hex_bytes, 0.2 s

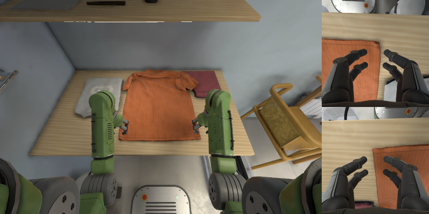R 223 667 329, 0 100 0, -100 0 0, 38, tips 18 -27 147, 18 27 147, -18 27 147, -18 -27 147. L -228 668 324, 0 100 0, -100 0 0, 38, tips 18 27 147, 18 -27 147, -18 -27 147, -18 27 147. Base. Head 0 54. Camera 748, 0 81 58, 100 0 0

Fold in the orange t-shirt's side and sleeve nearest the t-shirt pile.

805801807800800800B458008008008008008008008008008008008007FE7FD805800800800B29800800800800800800800800800800800800800800800800800
